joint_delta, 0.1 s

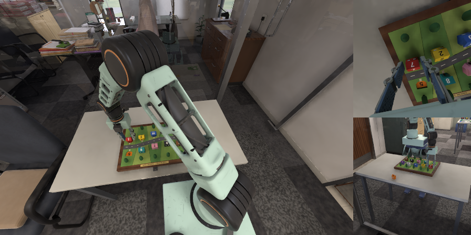R joints -40 42 6 97 -5 41 50, 401 364 778, -1 1 -100, -4 -100 -1, 46. Torso joints 280. Base. Camera -4 126 1412, 63 -8 -77, -12 -99 0

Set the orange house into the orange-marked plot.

R502488501498502514498500 B500500500
